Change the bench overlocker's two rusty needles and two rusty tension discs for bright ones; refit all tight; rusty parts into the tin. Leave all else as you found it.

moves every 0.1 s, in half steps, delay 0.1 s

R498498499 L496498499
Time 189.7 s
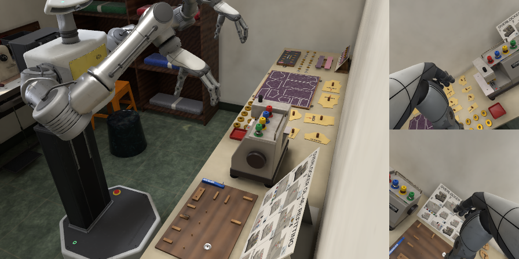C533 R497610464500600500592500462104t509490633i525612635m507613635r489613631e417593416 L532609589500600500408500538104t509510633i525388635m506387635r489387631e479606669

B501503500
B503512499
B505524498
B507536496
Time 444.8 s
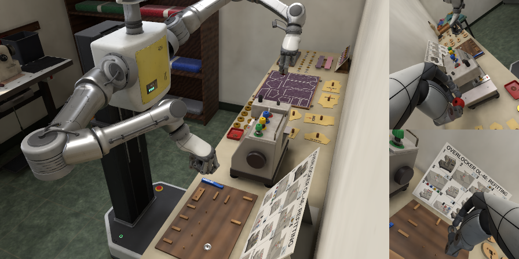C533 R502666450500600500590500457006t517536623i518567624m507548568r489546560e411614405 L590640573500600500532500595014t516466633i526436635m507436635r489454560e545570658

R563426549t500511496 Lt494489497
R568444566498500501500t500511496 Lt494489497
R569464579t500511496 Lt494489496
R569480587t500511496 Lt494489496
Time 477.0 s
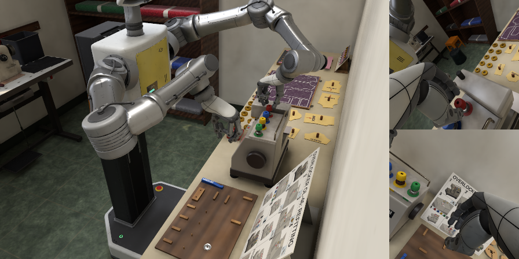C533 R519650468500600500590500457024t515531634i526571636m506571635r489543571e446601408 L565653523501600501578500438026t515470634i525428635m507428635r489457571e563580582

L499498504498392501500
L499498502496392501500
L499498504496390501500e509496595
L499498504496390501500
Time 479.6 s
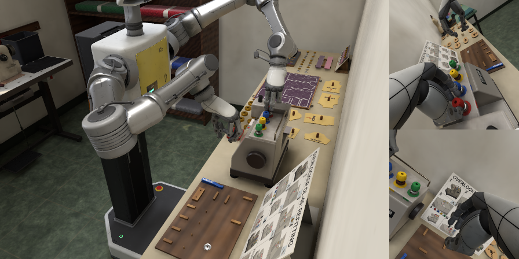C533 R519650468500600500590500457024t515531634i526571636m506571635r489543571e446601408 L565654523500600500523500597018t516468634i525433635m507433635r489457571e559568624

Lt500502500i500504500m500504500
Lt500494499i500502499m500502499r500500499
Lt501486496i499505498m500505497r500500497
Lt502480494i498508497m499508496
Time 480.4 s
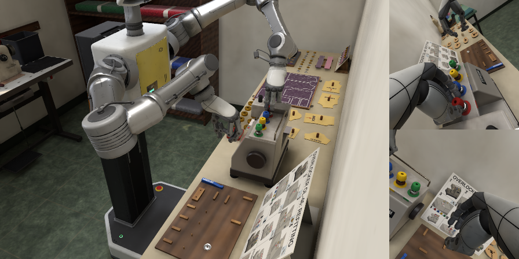C533 R519650468500600500590500457024t515531634i526571636m506571635r489543571e446601408 L565654523500600500530500595013t516465634i525436635m506436634r489457566e560569624

L498500501500598500500t501483495i499509497r500499497
L498500501500606500500t501483494r500499497
L498498501500608500500t500483495r500499497e520536405
L498498501500608500500t500483495
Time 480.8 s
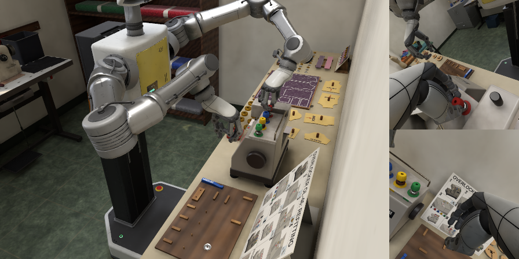C533 R519650468500600500590500457024t515531634i526571636m506571635r489543571e446601408 L566655524500600499588500548013t516465634i526436635m506436634r489456563e565580611

L496498499502608499500t500483495r500499498
L496498501502610499500t500483494
L498498501502610499500t500483494r500498499
L496498499501608498500t500483494e482494403
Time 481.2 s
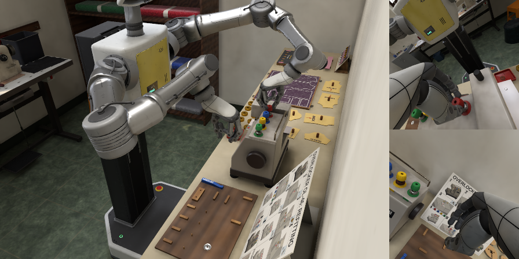C533 R519650468500600500590500457024t515531634i526571636m506571635r489543571e446601408 L566655524499600499595500470013t516465634i525436635m506436634r489454561e565584591

L496498501501610498500t500483494
L496498501501610498500t499483494m501508497
L496498501501608498500t499483494e473466439
L496498501501608498500t499483494e466446451
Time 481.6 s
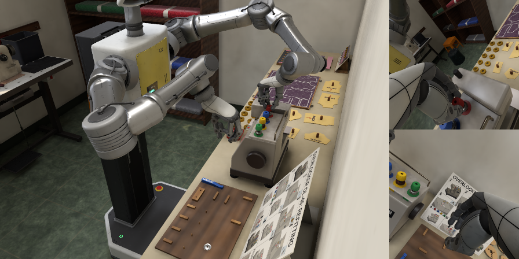C533 R519650468500600500590500457024t515531634i526571636m506571635r489543571e446601408 L566655523499600499543499410013t516465634i526436635m507436635r489453560e560578577

L496498501501608498500t499483494
L499498502501610498500t499483494
L499498502501610498500t499483494
L499498502499610498500t499483494e487456520
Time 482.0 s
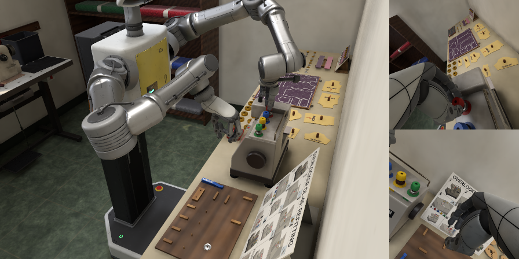C533 R519650468500600500590500457024t515531634i526571636m506571635r489543571e446601408 L565655523500600500465500406013t516465633i526436635m507436635r489453560e556568576

L499498502500610500500t499483494
L499498502500610500500t499483494e504476553
L499498502498608501500t499483494
L499498502498608499500t499483495m499509496
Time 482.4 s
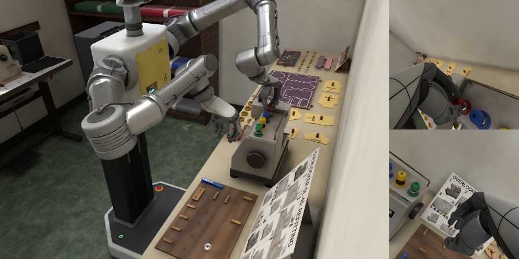C533 R519650468500600500590500457024t515531634i526571636m506571635r489543571e446601408 L565655523499600501408499462013t516465633i526436635m507436635r489453560e556561587

L499498502498608499500t499483494
L499498502498608501500t499483494
L499498502498608501500t499483494e507510608
L497500503498608501500t499483494
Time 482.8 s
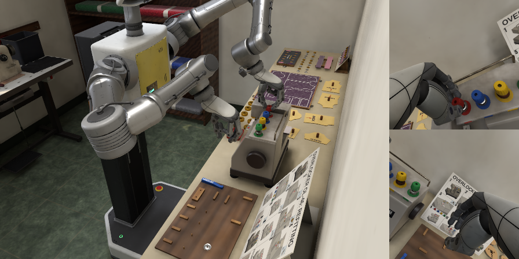C533 R519650468500600500590500457024t515531634i526571636m506571635r489543571e446601408 L565655523500600501409500541013t516465633i526436635m506436635r489453560e558561608

L497500503499600502500t499483494
L497500503499588502500t498483494
L497500503499578502500t498483495
L499498502496554501500t498483495
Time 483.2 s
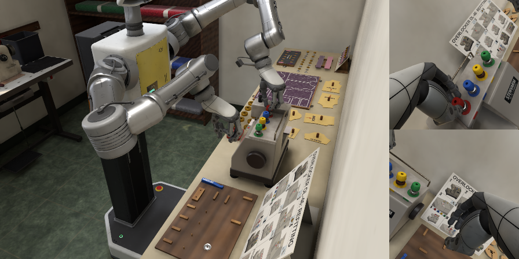C533 R519650468500600500590500457024t515531634i526571636m506571635r489543571e446601408 L565655523500600502455499589013t516465633i526436635m506436635r489453560e559567624

L498498501496524501500t498484495
Lt498483494
Lt498483494
Lt498483494
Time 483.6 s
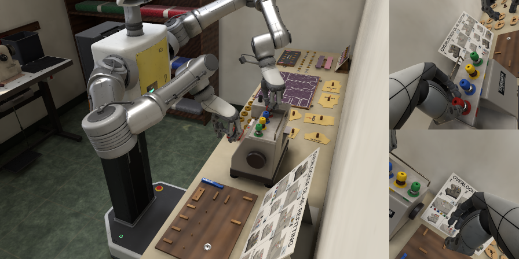C533 R519650468500600500590500457024t515531634i526571636m506571635r489543571e446601408 L565655523500600500465500594013t516465634i526436635m506436635r489453560e559570627

Lt498483494
Lt498483494
Lt498483494
L498500501t497483494
Lt497483494
Lt497483494m500508497
Lt497483494
Lt498488496i499506498m500506498
Lt499496499i500502499m500502499
Lt500501500i500499500m500499500
hold
Li500499500m500499500
Lt500501500i500499500m500499500
Lt500503500i500496500m500496500
Li500496500m500495500
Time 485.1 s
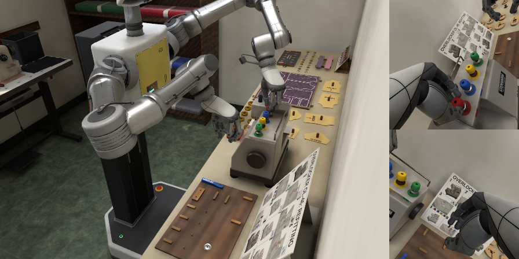C533 R519650468500600500590500457024t515531634i526571636m506571635r489543571e446601408 L565655523500600500465500594017t516468634i526434635m506434635r489453560e559570627

L498498501
Li500497500m500497500r500502504
L498498501500494500500r500503507
L497496503500466500500r500503507
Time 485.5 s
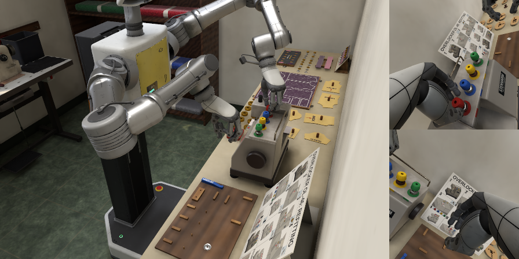C533 R519650468500600500590500457024t515531634i526571636m506571635r489543571e446601408 L566655523500600500464500593024t515470634i526430635m506429635r489455562e559570626

L497492503500438500500r500501506
L498488501500422500500r500500504
L498488499501408498500r500500503
L499488498501396498500
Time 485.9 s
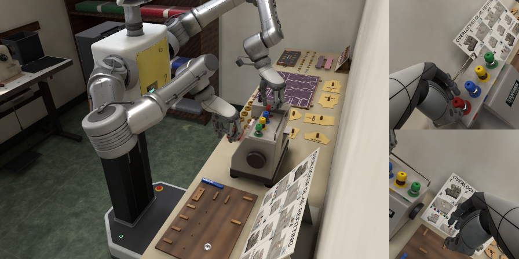C533 R519650468500600500590500457024t515531634i526571636m506571635r489543571e446601408 L565654524499600500426499568025t515470634i526429635m506429635r489457570e557562616

L499492498501390498500
L498496501501390498500t500500501e493490384
L499498502504392499500
L497498503504390499500
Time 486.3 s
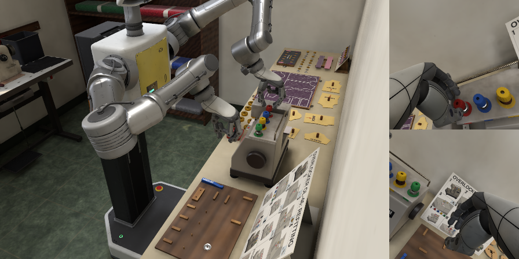C533 R519650468500600500590500457024t515531634i526571636m506571635r489543571e446601408 L566652523499600499400499494025t515470634i526429635m506429635r489457571e556559594

L497500503502390499500e492522411
L499500502502392499500
L499498502502392499500
L499498502502392499500
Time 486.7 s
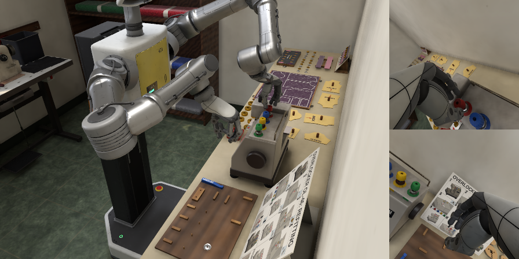C533 R519650468500600500590500457024t515531634i526571636m506571635r489543571e446601408 L565653523500600500436500423025t515470635i526429635m506429635r489457571e555565578

L499500502500392500500
L499500502500392500500
L499500504501392502500
L499500504501392502500
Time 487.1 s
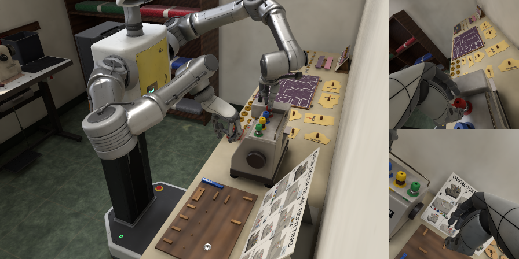C533 R519650468500600500590500457024t515531634i526571636m506571635r489543571e446601408 L565652523500600500512500401025t515470635i526429635m506429635r489457571e558575575

L499500504498392501500
L499500504498392501500
L499500504498390501500
L499500504498390501500
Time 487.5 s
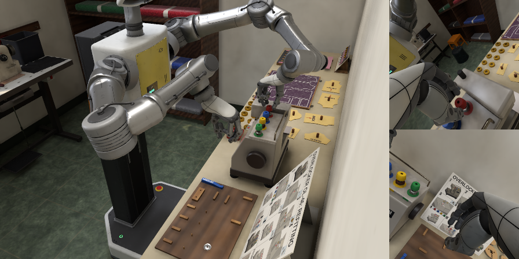C533 R519650468500600500590500457024t515531634i526571636m506571635r489543571e446601408 L565653523500600500580500441025t515470635i526429635m506429635r489457571e563581585

L499498504498392501500e516506581
L499498504498392501500
L499498504498392501500
L497500505496392501500
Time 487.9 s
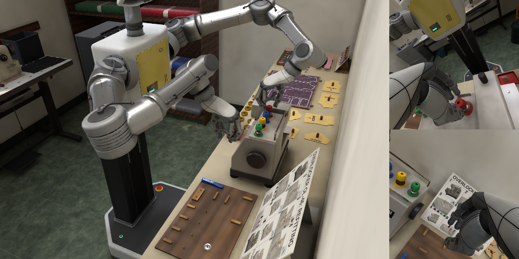C533 R519650468500600500590500457024t515531634i526571636m506571635r489543571e446601408 L566653523501600502598499518025t515470635i526429635m506429635r489457571e566580604

L497504503496392499500e488476594
L499506502498390499500
L499506502498392499500
L497506503496406499500
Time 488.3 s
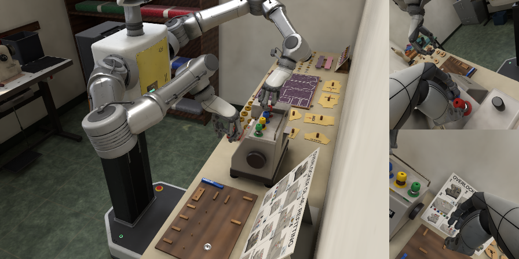C533 R519650468500600500590500457024t515531634i526571636m506571635r489543571e446601408 L566654523500600502555498584025t515470635i526429635m506429635r489457571e562573621

L496502501496446499500
L498498501496482499500
hold
hold
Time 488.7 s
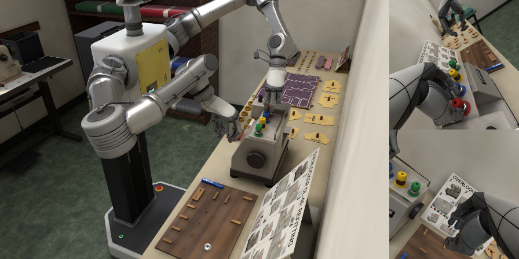C533 R519650468500600500590500457024t515531634i526571636m506571635r489543571e446601408 L565655523500600500523500597025t515470635i526429635m506429635r489457571e559568624

hold
Lt500498500i500499501
Lt501495500i500502501m501503501
Lt501494500i500504501m501504501
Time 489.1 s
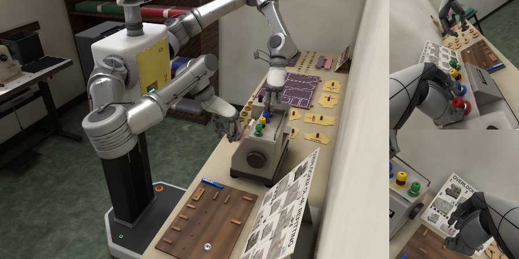C533 R519650468500600500590500457024t515531634i526571636m506571635r489543571e446601408 L566655523500600499523501597025t515469635i526428635m506429635r489457571e559568624

Lt501494500i500506500
Lt500499499i500507499m500506499
Lt500500499i500507499m500506499
Li500502499
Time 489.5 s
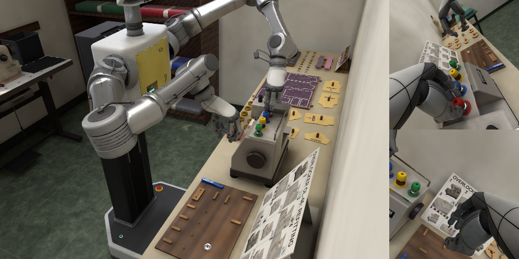C533 R519650468500600500590500457024t515531634i526571636m506571635r489543571e446601408 L566655523500600499523501597017t516467635i526434636m507434635r489457571e559568624

Lt501492498i499502499m500501499
Lt502483496i498505498m499503498r500499498
Lt502479494i498507498m499505497r500500497
Lt502483495r500500497
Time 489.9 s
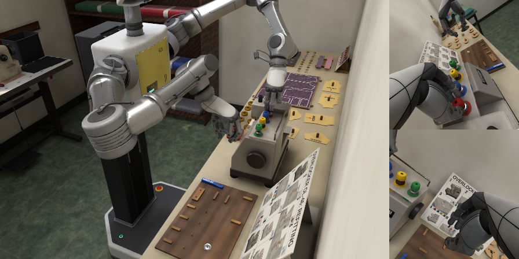C533 R519650468500600500590500457024t515531634i526571636m506571635r489543571e446601408 L566655523500600500523501597015t516466634i526435635m507436635r489456570e559568624

Lt501485496r500500497
L496498499500502500500t501485496r500500497
L496498499502532499500t501484496r500500497
L498500501502574499500t501482494i499508497r500500497
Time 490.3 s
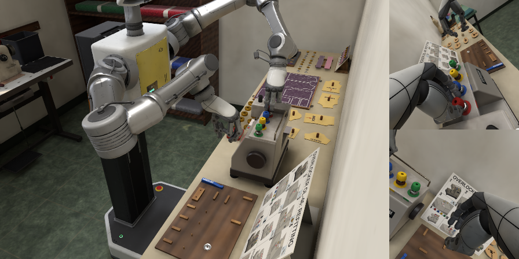C533 R519650468500600500590500457024t515531634i526571636m506571635r489543571e446601408 L565655523500600500527500596014t516466634i525435635m506436635r489456566e560571624

L498500501500602500500t502480493i499509497m500507497r500499497
L498500501500610500500t502479493i498510497r500499497e526550420
L498498499500610500500t501480493
L496498499501610502500t501480493i498511496r500499498
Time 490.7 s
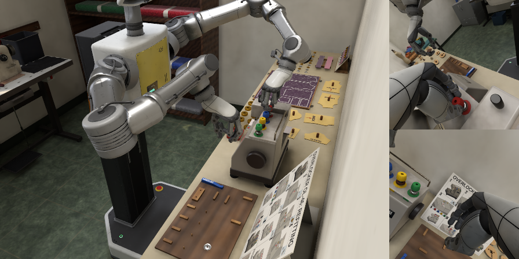C533 R519650468500600500590500457024t515531634i526571636m506571635r489543571e446601408 L566655523501600500584500554013t516464634i526435636m507436635r489455562e565581610

L496498499502610499500t501480493m500508497
L496498499502608499500t501480493r500499499e495510389
L496498501502610499500t501480493r500499499
L496498501502610499500t501480493
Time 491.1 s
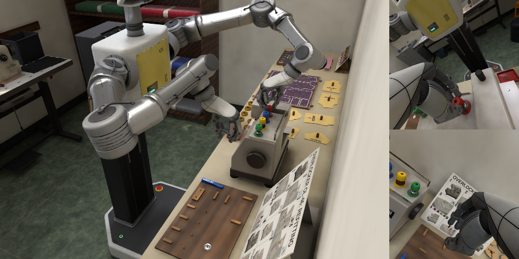C533 R519650468500600500590500457024t515531634i526571636m506571635r489543571e446601408 L566655523500600499597500476013t516465634i526435635m507436635r489454561e565583590

L496498501501610498500t501480493
L496498501501610498500t501480493e475478432
L496498501501608498500t501480493e470458442
L498498501502608499500t501481493e467446455
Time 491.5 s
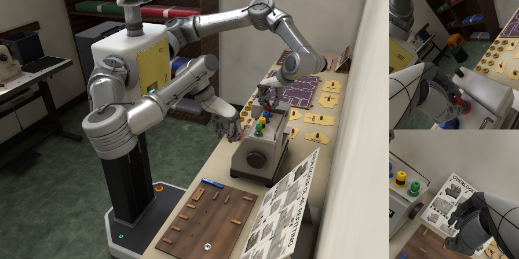C533 R519650468500600500590500457024t515531634i526571636m506571635r489543571e446601408 L565655523500600499549499413013t516464634i526435635m507436635r489454560e560578577

L499498502502610499500t500481493
L499498502501610498500t500481493
L499498502499610498500t500481493
L499498502500610500500t500481494e488458524
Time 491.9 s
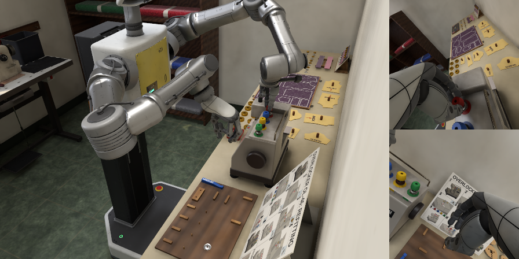C533 R519650468500600500590500457024t515531634i526571636m506571635r489543571e446601408 L565655523500600500470500404013t516464634i527435635m507435635r489454560e556568576

L499498502500610500500t500481494
L499498502499608498500t500481494e505480557
L501498502499608498500t500481493
L501498502500606500500t500481494m499509496
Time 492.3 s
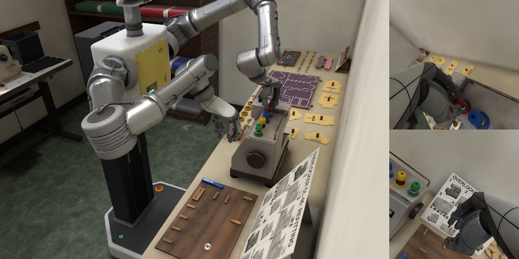C533 R519650468500600500590500457024t515531634i526571636m506571635r489543571e446601408 L565655523500600500410500457013t516464634i526435635m507435635r489454560e556561588

L500498500500608500500t500481494
L498498501498608501500t500480493e509504603
L499498502498608501500t500480493i498509497
L499500502499606502500t500480493
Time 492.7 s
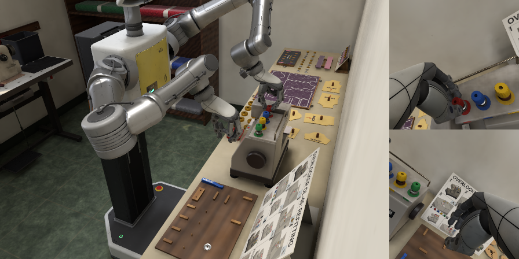C533 R519650468500600500590500457024t515531634i526571636m506571635r489543571e446601408 L565655523500600501407500536013t516465634i526436635m506436635r489454560e558562609

L498500501499596502500t500480493e505526586
L498500501499584502500t500480493
L498500501498574501500t500480493
L498498501498548501500t499480493
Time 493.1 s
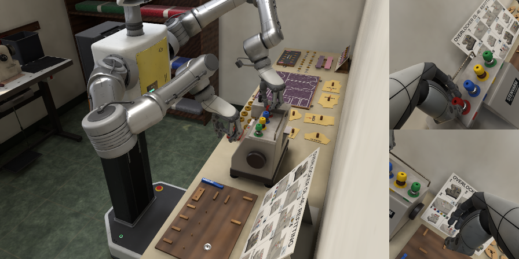C533 R519650468500600500590500457024t515531634i526571636m506571635r489543571e446601408 L565655523500600501451499587012t516465634i526436635m506436635r489454560e559568625

L500498500498520501500t499480493
Lt499480494
Lt499480493m501507497
Lt499483494i498508497m500506497
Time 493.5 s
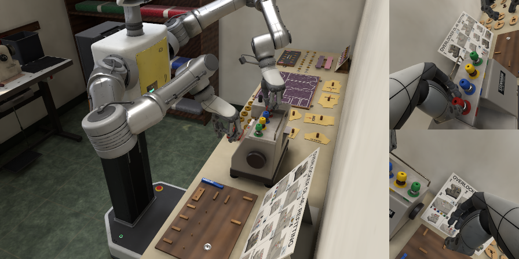C533 R519650468500600500590500457024t515531634i526571636m506571635r489543571e446601408 L565655523501600500466500594013t516465634i526436635m506436635r489454560e559570627

Lt500493498i499503499m500503499
Lt500500499i500499500m499500500
Lt500501500m500499500
L498500501501498502500i500499500m500499500
Li500499500m500498500
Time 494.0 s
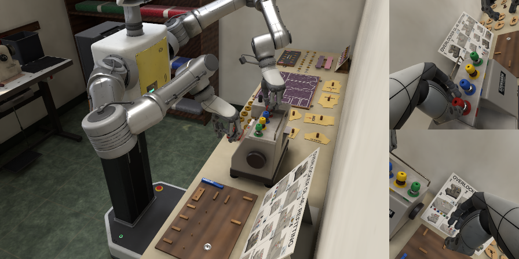C533 R519650468500600500590500457024t515531634i526571636m506571635r489543571e446601408 L566655523500600500465500594016t516468634i526435635m506436635r489454560e559570627

Lt500501500i500497500m500497500
Lt499504500i500494500m500494500r500501502
Lr500501506
Lt500502499m501496500r500502508
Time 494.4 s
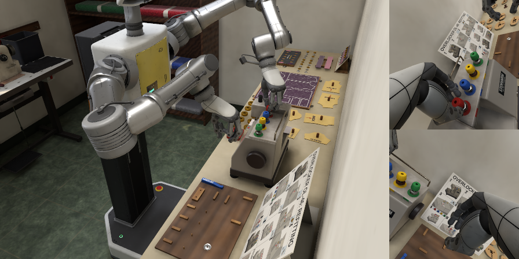C533 R519650468500600500590500457024t515531634i526571636m506571635r489543571e446601408 L566655523500600500465500594023t515470635i526431635m506431635r489454561e559570627

L497498503500498500500i499499500r500502507
L497496503500476500500t500499500r500501505
L496494501500446500500e495474468
L496490499500428500500r500500502
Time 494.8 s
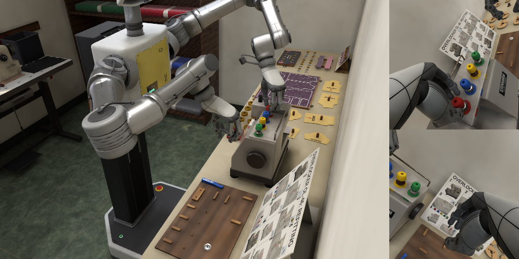C533 R519650468500600500590500457024t515531634i526571636m506571635r489543571e446601408 L566655524499600500453499588026t515471634i525429635m507428635r489456570e559567624

L498488499501412498500
L499486498501398498500
L499490498501392498500
L498494501501390498500
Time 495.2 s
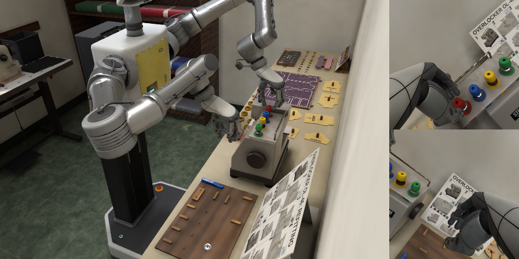C533 R519650468500600500590500457024t515531634i526571636m506571635r489543571e446601408 L565653523499600499408499539026t515470634i525429635m507428635r489456571e558562607

L498496501501390498500
L498498501504390499500e491508392
L496500501504392499500e485506400
L496498501502392499500
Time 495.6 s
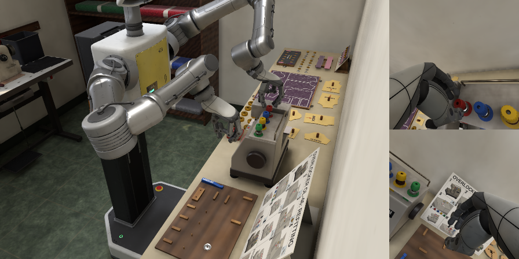C533 R519650468500600500590500457024t515531634i526571636m506571635r489543571e446601408 L566653523499600499408499460026t515470634i525429635m507428635r489456571e556562586

L499498502502390499500
L499500504502390499500e502538448
L499500504500392500500
L499498502500392500500e518556483
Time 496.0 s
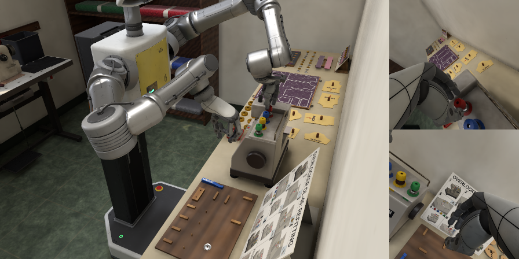C533 R519650468500600500590500457024t515531634i526571636m506571635r489543571e446601408 L565653523500600500467500406026t515470634i525429635m507428635r489456571e556569576

L499500502500392500500
L499500502500392500500
L499500504501392502500
L499500504499392502500
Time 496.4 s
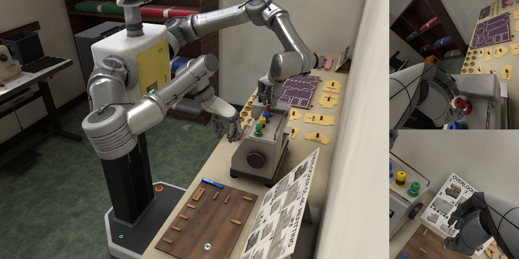C533 R519650468500600500590500457024t515531634i526571636m506571635r489543571e446601408 L565653523501600500546500411026t515470634i525429635m507428635r489456571e561579578

L499500504498392501500e521522552
L499498504498392501500
L499498504498392501500
L499498504498392501500
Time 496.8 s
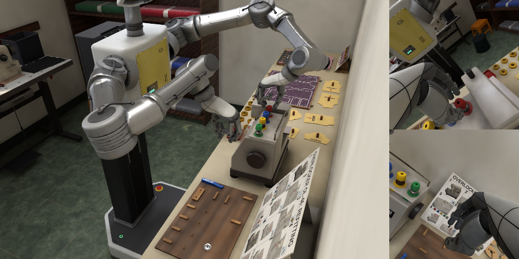C533 R519650468500600500590500457024t515531634i526571636m506571635r489543571e446601408 L565653523500600501596500471026t515470634i525429635m507428635r489456571e565582592

L499498502498390501500
L499500502498392501500e498486600
L497502503496392499500
L497504503496392499500
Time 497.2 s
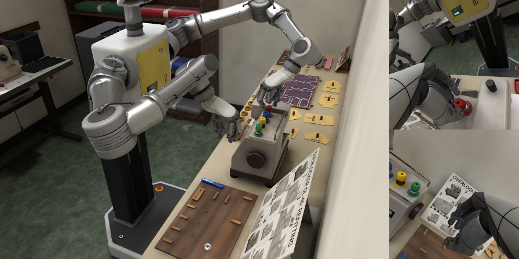C533 R519650468500600500590500457024t515531634i526571636m506571635r489543571e446601408 L566653523500600502587499550026t515470634i525429635m507428635r489456571e565578613

L497506503498390499500
L499506502498396499500
L498502501496434499500
L496498501496474499500
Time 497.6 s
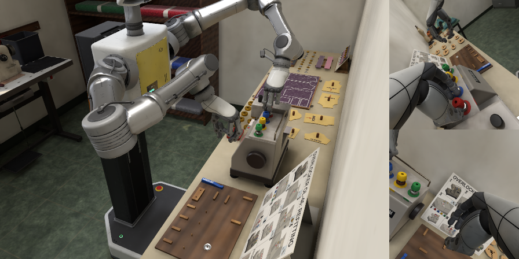C533 R519650468500600500590500457024t515531634i526571636m506571635r489543571e446601408 L566655524500600501528499596026t515470634i525429635m507428635r489456571e560569624

L498500501
hold
hold
hold
